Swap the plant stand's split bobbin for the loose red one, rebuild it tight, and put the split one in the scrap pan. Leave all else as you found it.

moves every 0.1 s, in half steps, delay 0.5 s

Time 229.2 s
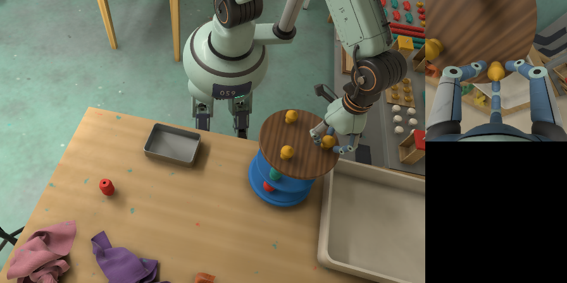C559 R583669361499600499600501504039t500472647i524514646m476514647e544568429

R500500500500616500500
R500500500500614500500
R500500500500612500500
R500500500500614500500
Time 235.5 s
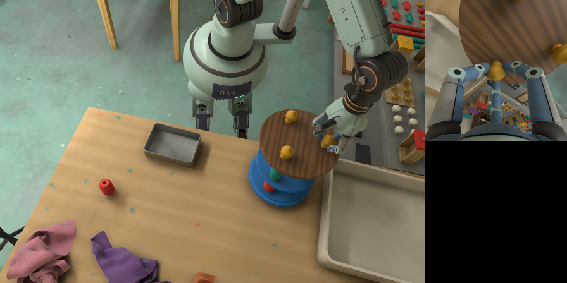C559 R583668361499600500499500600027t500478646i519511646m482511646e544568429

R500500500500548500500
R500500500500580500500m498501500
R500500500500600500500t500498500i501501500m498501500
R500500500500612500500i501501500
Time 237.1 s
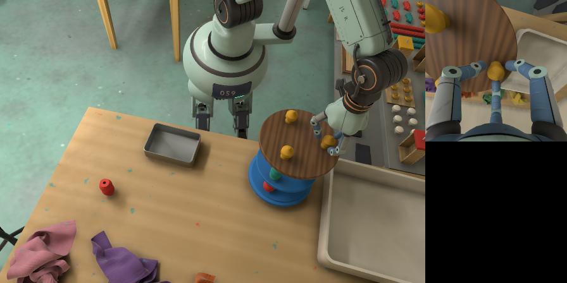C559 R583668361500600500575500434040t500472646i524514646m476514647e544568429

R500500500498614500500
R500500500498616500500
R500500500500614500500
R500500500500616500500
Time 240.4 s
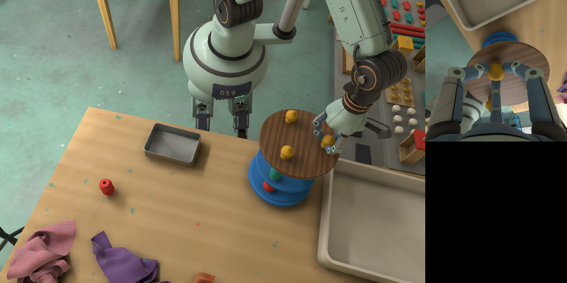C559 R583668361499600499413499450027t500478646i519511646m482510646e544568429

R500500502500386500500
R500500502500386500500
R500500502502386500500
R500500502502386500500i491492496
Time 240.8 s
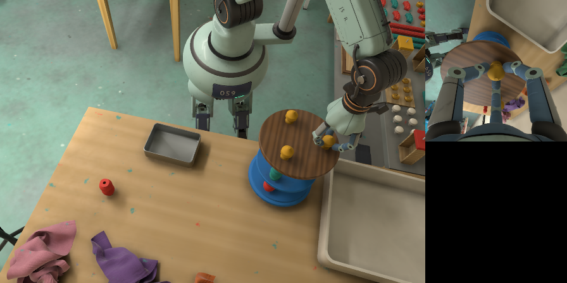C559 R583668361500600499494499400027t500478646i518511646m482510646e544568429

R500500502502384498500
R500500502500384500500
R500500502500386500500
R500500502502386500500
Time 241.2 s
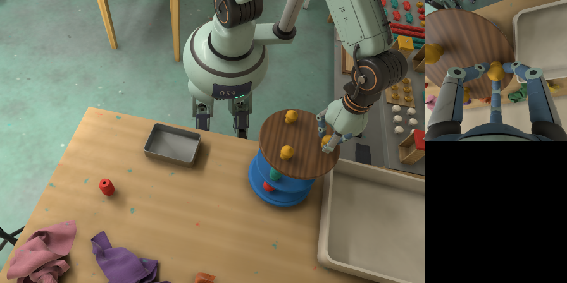C559 R583668361499600499572500430027t500478646i518511646m482510646e544568429

R500500502502384500500
R500500502500386500500i492492495m512496495
R498500500500384500500
R498500500500388500500
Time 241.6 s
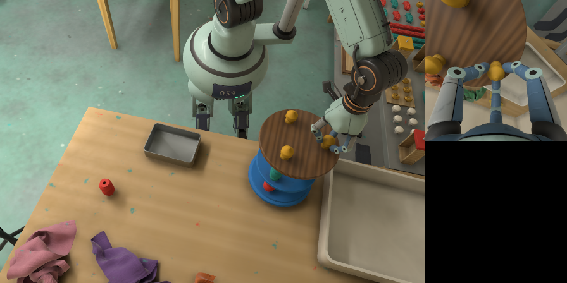C559 R583668361500600499600500499027t500478646i518511646m482510646e544568429

R500500500500396500500
R500500500500434500500
R498500500500476500500
hold
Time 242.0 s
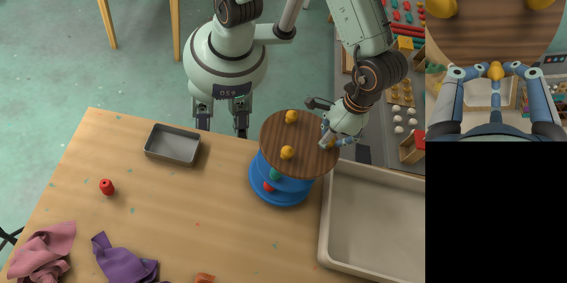C559 R583668361500600499556501583027t500478646i518510646m482510646e544568429

hold
R500500500500502500500t500506498i493494497m508496497
R500500500500504500500t500502499i498498499m503499499
R498500500500510500500t500499500i501501500m499501500
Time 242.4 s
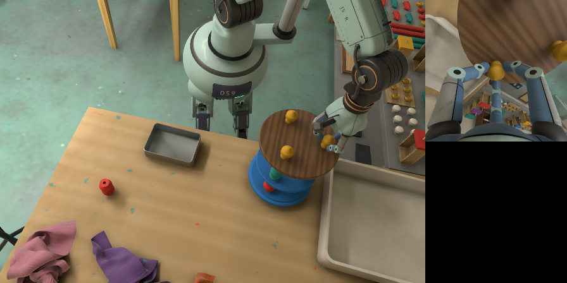C559 R583668361500600499499501600027t500478646i519510646m483511646e544568429

R498500500500518500500t500497500i503502500m497502500
R500500500500548500500t500495500i504502500m496502500
R500500500500580500500i503502500
R500500500500602500500t500498500m497501500
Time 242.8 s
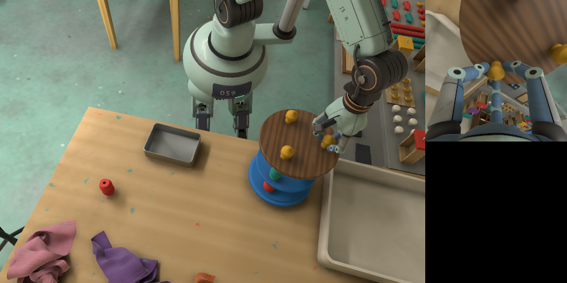C559 R583668361500600499499501600027t500478646i519510646m482511646e544568429

R500500500500610500500i501501500
R500500500500614500500m498501500
R500500500500614500500
R500500500500616500500
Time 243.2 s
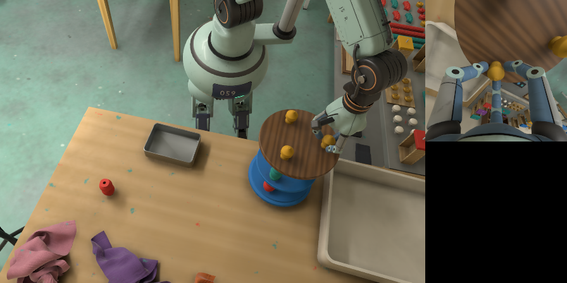C559 R583668361500600499527501596035t500474647i523512646m479513647e544568429

R500500500500614502500
R500500500500616502500
R500500500500614500500
R500500500500614500500
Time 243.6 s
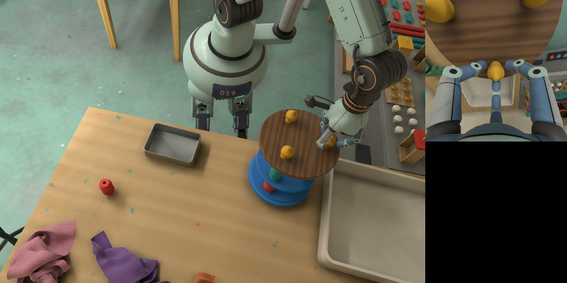C559 R583668361500600499583500556039t500472647i524513646m477514647e544568429

R500500500500616500500
R500500500498616500500
R500500500498612500500
R500500500500614500500
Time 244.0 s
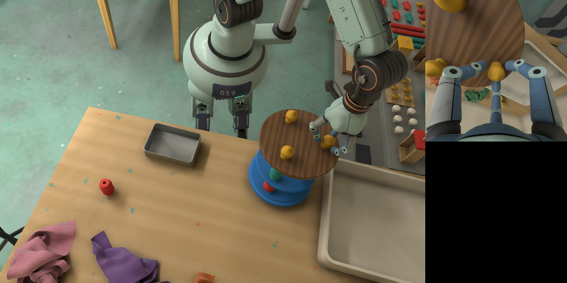C559 R583668361499600499592500462039t500472647i524513646m476514647e544568429

R500500500500614500500
R500500500500614500500
R500500500500614500500
R500500500500614500500
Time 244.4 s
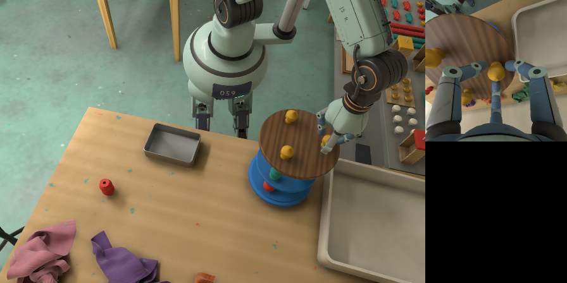C559 R583668361500600499530499405039t500472647i524513646m476514647e544568429

R500500500500616502500
R500500500500614502500
R500500500498612500500
R500500500498614500500
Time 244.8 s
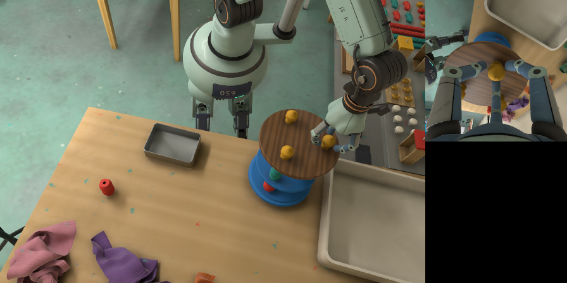C559 R583668361500600500447500415039t500472647i524513646m476514647e544568429

R500500500500608500500
R500500500500568500500
hold
hold
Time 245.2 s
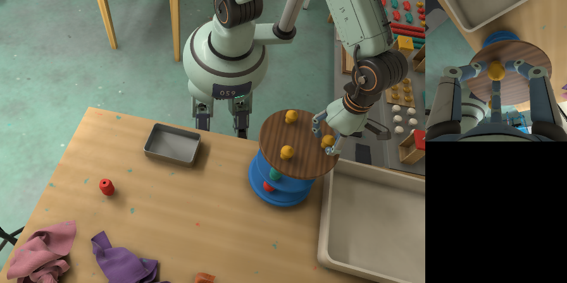C559 R583668361500600500401500486039t500472647i524513646m476514647e544568429

R500500500500500500500
hold
Rt500505500i496498500m505497500
hold
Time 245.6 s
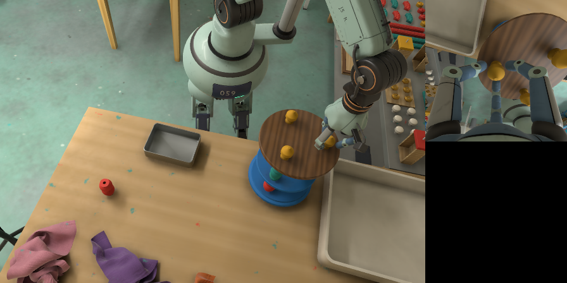C559 R583668361500600500411500545039t500472647i524513646m476514647e544568429

Rt500505500i496498500
Rt500504500i496498500m504498500
Rt500503499i497499499m503498499
Rt500506497i493496497m507495496
R500500500500492500500t500508496i490494495m511493494
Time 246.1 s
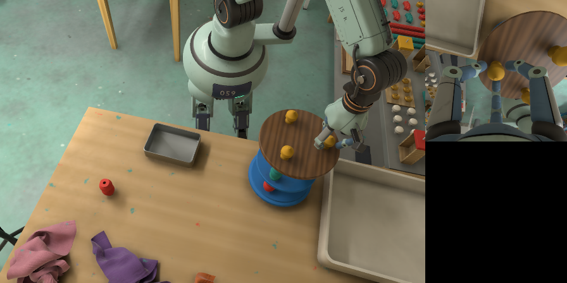C559 R583668361500600500411500546035t500475647i522513646m478513647e544568429

R500500500500452500500m510494495
R500500500500410500500
R500500500500390500500i492494496
R500498500500384500500
R500498500500384500500
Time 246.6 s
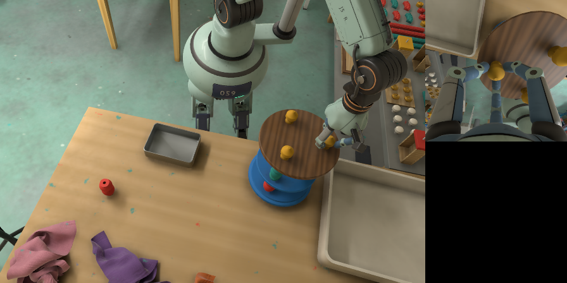C559 R583668361500600500411500545028t500478646i519511646m482511646e544568429

R500500500500386500500
R500498500502386500500
R500498500502384500500
R500500500500386500500
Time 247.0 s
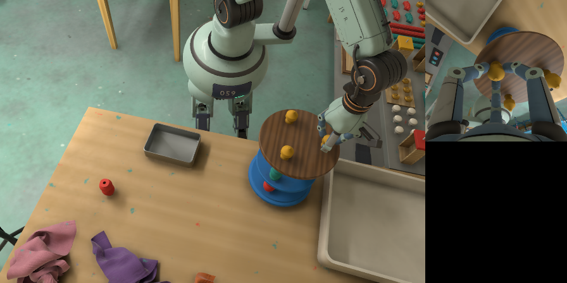C559 R583668361500600499402500480027t500478646i518511646m482510646e544568429

R500498502500386498500
R500498502502388500500
R500500500502386500500
R502498500500384500500
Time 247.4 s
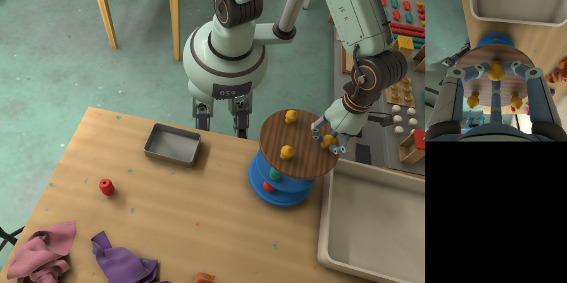C559 R583668361499600499443499418027t500478646i519511646m482510646e544568429

R500498502500384500500
R500500502500386500500
R500498502502386500500i493492496m510495495
R500498502502388500500
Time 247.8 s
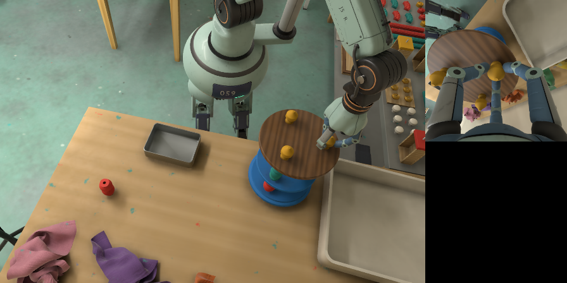C559 R583668361499600500535500406027t500478646i518511646m482511646e544568429

R500500500500386500500
R500498502500384500500
R500498502502386500500
R500496500502384500500
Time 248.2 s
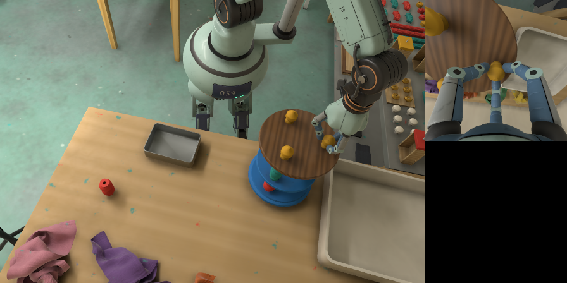C559 R583668361500600499594500467027t500478646i518511646m481510646e544568429

R500494500500386498500
R500492502500384498500
R498492502500392500500
R500496500500434500500t500508497i491495496m508495497
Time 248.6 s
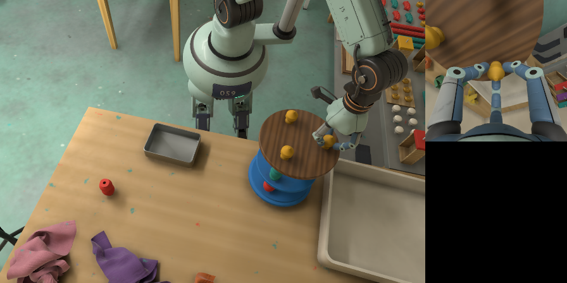C559 R583668361500600499587501550027t500478646i519510646m482510646e544568429

R500498500500476500500
R500500500500496500500
hold
R500496500500502500500
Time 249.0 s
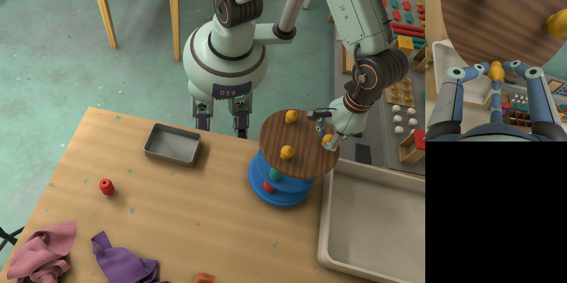C559 R583667361500600500519500598027t500478646i520509646m483511645e544568429

R498476500500508500500
R494452499500516500500
R478436499500530500500
R458430498500544500500i491495496m508494496
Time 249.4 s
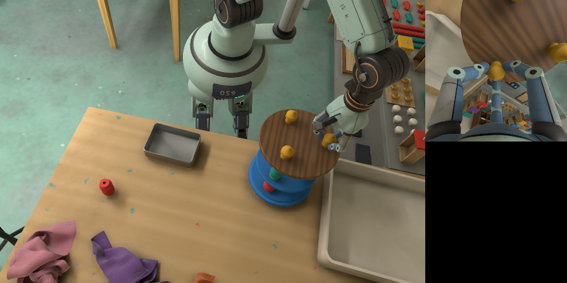C559 R583667361500600500499500600027t500478646i519510646m482511646e544568429

R432446495500556500500
R412470494500562502500
R400496494500570502500
R398514494500578500500
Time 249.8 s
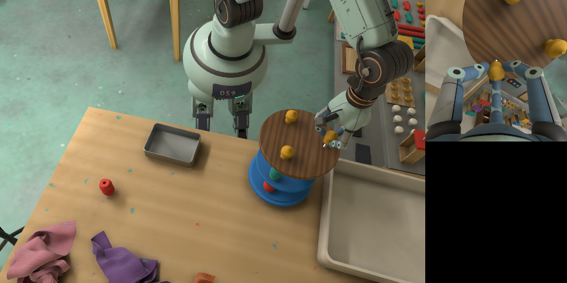C559 R582659361500600499508501600027t500478646i519510646m482511646e542566433

R402530495500582500500
R406542495500582502500
R410554496500586502500
R414560494500590502500
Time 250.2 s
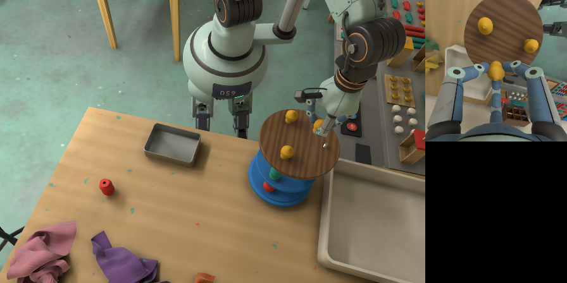C559 R566650360500600499549501587027t500478646i519510646m482511646e535562438

R420566495500592502500
R424572496500594502500
R432574497500590502500
R436582497500592500500
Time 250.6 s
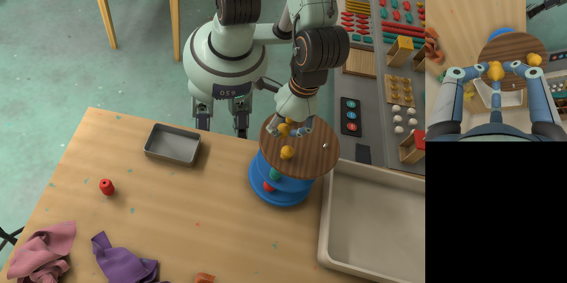C559 R544657359500600499591500541027t500478646i519510646m482511646e530562438

R440588496500592500500i491496496m507493496
R448588497500588502500
R454592498500584502500
R460596499498582502500
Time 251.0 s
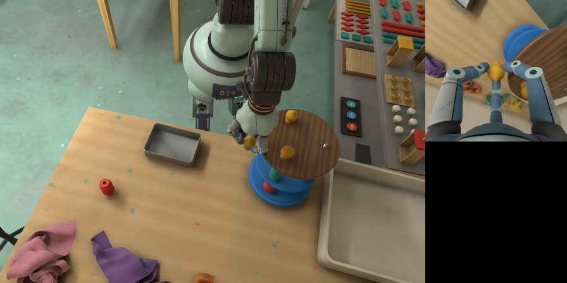C559 R527672358500600500596500474027t500478646i519510646m482511646e526565431

R466600499498578502500
R474598498498572500500i492494496m509495496
R482598500500566500500
R488594500500558502500
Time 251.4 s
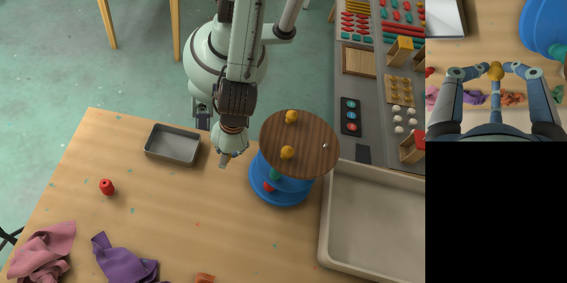C559 R515691357500600500558500419027t500478646i518511646m481510646e522572419

R494576499498542502500
R498558500498528500500
R498540500
R500528500500504500500
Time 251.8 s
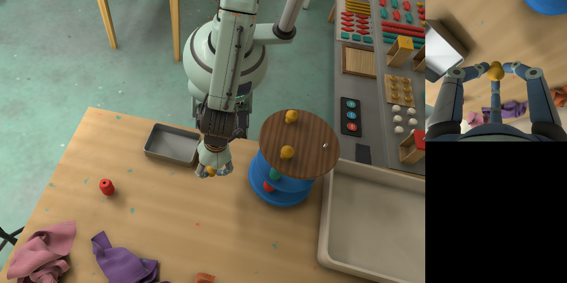C559 R508713357500600500505500400027t500478646i518511646m481510646e517583406

R500514502
R500504500
hold
hold
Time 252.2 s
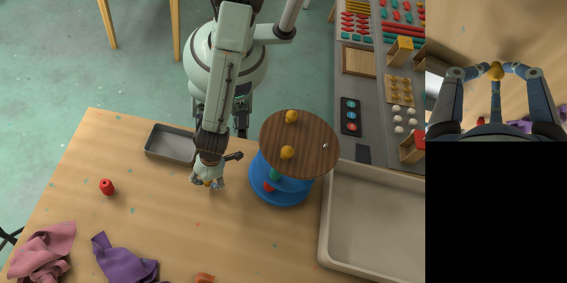C559 R507729356500600499476499403027t500478646i518510646m481510646e516591398

Rt500506498i494495497m507496497
Rt500502499i498498499m502499499
Rt500499500i501501500m499500500
Rt500497500i502502500m497501500
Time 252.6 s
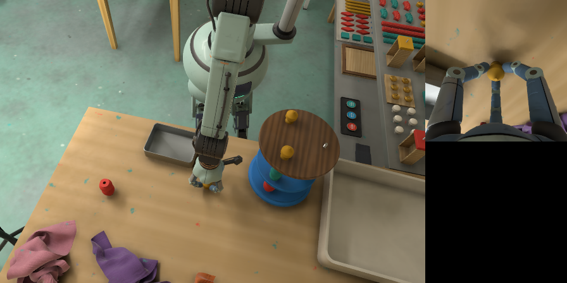C559 R507732356500600500476499403027t500478646i518510646m481510646e515593397

Rt500495500i504503500m496502500
Rt500493500i507504500m493505500
Rm494504500
Ri504502501
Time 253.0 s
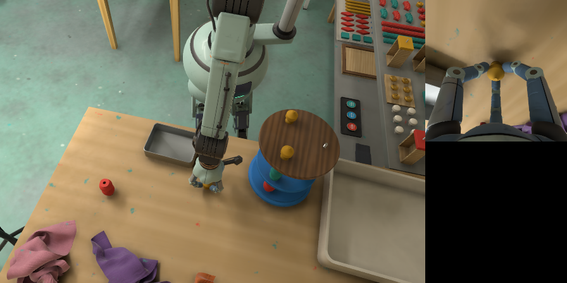C559 R507732356500600499476499403029t500477646i519511646m481511646e515593397

hold
hold
R500498500
hold
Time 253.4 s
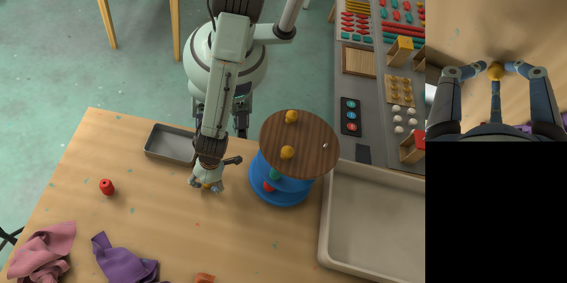C559 R507732356500600499476499403043t500470646i525515646m475514646e515593397

hold
hold
hold
hold
R500502500
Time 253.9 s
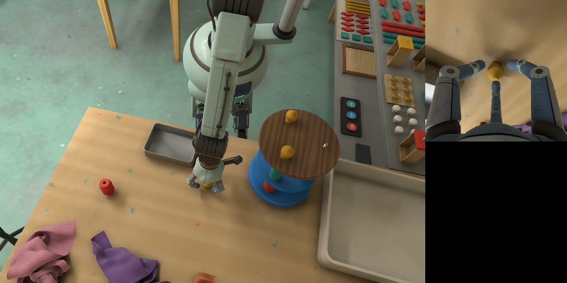C559 R507732356500600499476499403046t500469646i527515647m473515646e516593397

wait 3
R500478500
R500454500500502500500
R502434502500510500500
R504420503500522500500
R512404504500538500500
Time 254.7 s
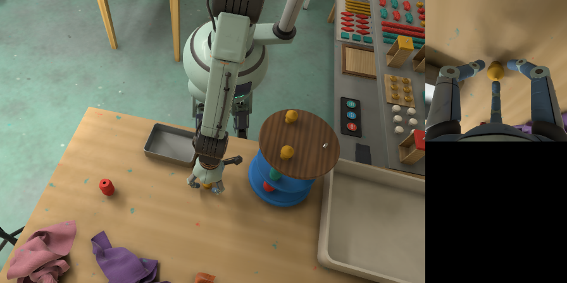C559 R507732356500600499476499403046t500469646i527515647m473515646e515593397

R519398509500550500500
R527400512500556500500
R532400515500562500500
R538406517502566498500
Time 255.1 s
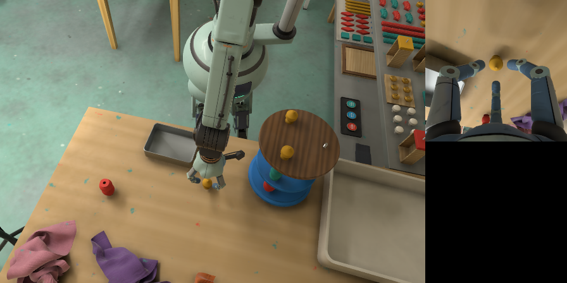C559 R507718357499600499468499405046t500469646i527515647m473515646e517584405

R544408518502570498500
R550410521500574500500
R555414524500574500500
R561418527500576498500
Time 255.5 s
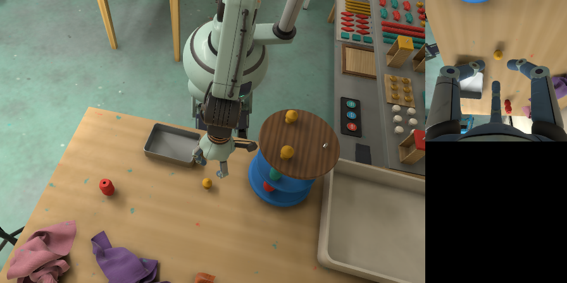C559 R512696359499600498432498427046t500469646i527515647m473515646e522571420

R565422529500576498500
R570426532502576498500
R574430532502574498500
R578438533500570498500
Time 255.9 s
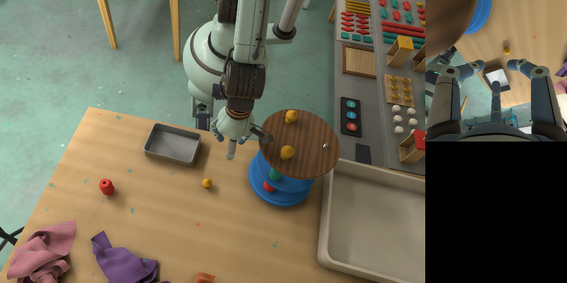C559 R523676364499600498404499473046t500469646i527515647m473515646e526563436

R582446534500566498500
R582462536502558498500
R576482533502548498500
R561512525500538500500
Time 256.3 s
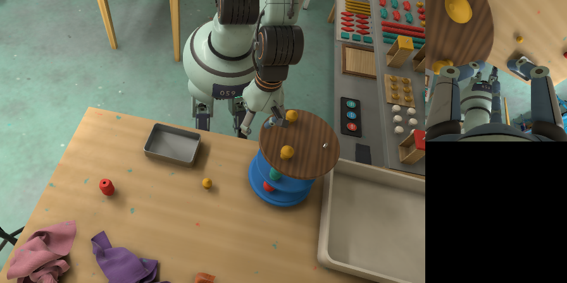C559 R538659371499600499404500529046t500469646i527515647m473515646e528559449

R540534518500530500500
R519542509500518498500
R506538501500508498500
R500524500
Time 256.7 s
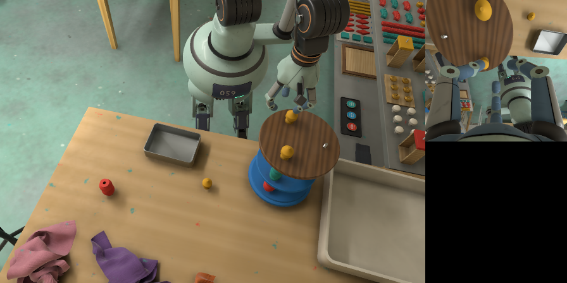C559 R556651379500600499426501567046t500469646i527515647m473515646e528557456

R500508500
hold
hold
R500522500
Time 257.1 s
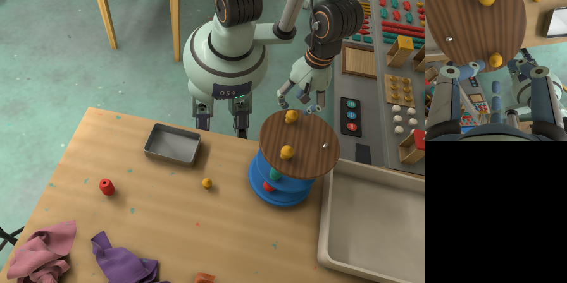C559 R562658381500600499437501577046t500469646i527515647m473515646e530558453

R500542500502500500500
R500546500
R500538500
R498522500
R498506500
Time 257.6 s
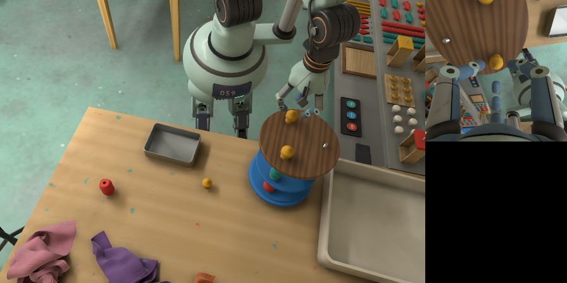C559 R562660381500600498437501577046t500469646i527515647m473515646e530558452

R500500500
hold
Rt500505500i495498500m504498500
hold
